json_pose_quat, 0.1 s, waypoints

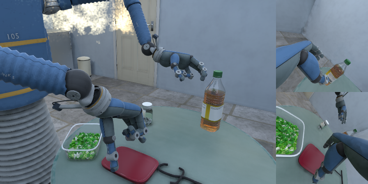R 818 -35 781, 34 1 -94, 0 100 1, 104, tips 26 -14 197, 27 161 199, 10 70 120, -18 64 106. L 855 482 923, 69 -56 -45, -63 -78 0, 99, tips 27 -12 198, 42 -137 200, 11 -138 200, -19 -64 106. Camera 1162 -535 1233, -49 79 -36, 85 53 1
{"right": {"position": [0.818, -0.035, 0.781], "rotation": [0.173, -0.002, 0.985, 0.004], "gripper": 0.104, "thumb": [0.026, -0.014, 0.197], "index": [0.027, 0.161, 0.199], "middle": [0.010, 0.070, 0.120], "ring": [-0.018, 0.064, 0.106]}, "left": {"position": [0.855, 0.482, 0.923], "rotation": [0.176, 0.803, -0.285, 0.492], "gripper": 0.099, "thumb": [0.027, -0.012, 0.198], "index": [0.042, -0.137, 0.200], "middle": [0.011, -0.138, 0.200], "ring": [-0.019, -0.064, 0.106]}}

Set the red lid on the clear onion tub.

{"right": {"position": [0.818, -0.035, 0.769], "rotation": [0.173, 0.000, 0.985, 0.003], "gripper": 0.095, "thumb": [0.026, -0.008, 0.199], "index": [0.026, 0.158, 0.200], "middle": [0.010, 0.070, 0.118], "ring": [-0.019, 0.065, 0.105]}, "left": {"position": [0.856, 0.481, 0.924], "rotation": [0.179, 0.802, -0.290, 0.491], "gripper": 0.100, "thumb": [0.026, -0.013, 0.198], "ring": [-0.019, -0.065, 0.106]}}
